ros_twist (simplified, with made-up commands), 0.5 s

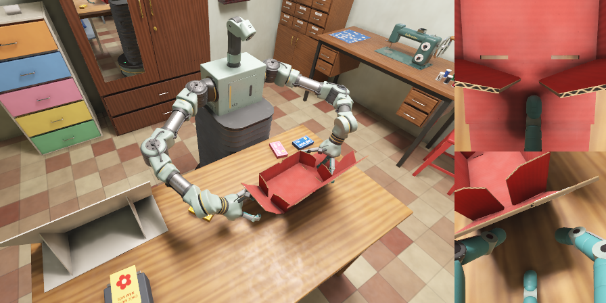R 569 -266 48, 13 77 -63, 65 -54 -53, 66, tips 0 -41 147, 36 21 146, -35 21 147. L 539 158 12, 2 -30 -95, -85 -51 15, 139, tips 0 111 127, 100 -59 124, -3 4 143. Base. Camera 941 -612 876, -59 37 -71, 53 85 1

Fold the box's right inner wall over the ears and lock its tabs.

right_twist: {linear: {x: -0.017, y: 0.110, z: 0.034}, angular: {x: 0.18, y: -0.21, z: 0.31}}
right_gripper: {position: 0.066}
right_thumb: {thumb_x: 0.000, thumb_y: 0.000, thumb_z: 0.000}
right_index: {index_x: 0.000, index_y: 0.000, index_z: 0.000}
right_middle: {middle_x: 0.000, middle_y: 0.000, middle_z: 0.000}
left_twist: {linear: {x: 0.000, y: 0.000, z: 0.000}, angular: {x: 0.00, y: 0.00, z: 0.00}}
left_gripper: {position: 0.142}
left_thumb: {thumb_x: 0.000, thumb_y: 0.000, thumb_z: 0.000}
left_index: {index_x: 0.000, index_y: 0.000, index_z: 0.000}
left_middle: {middle_x: 0.000, middle_y: 0.000, middle_z: 0.000}
cmd_vel: {linear: {x: 0.000, y: 0.000}, angular: {z: 0.000}}
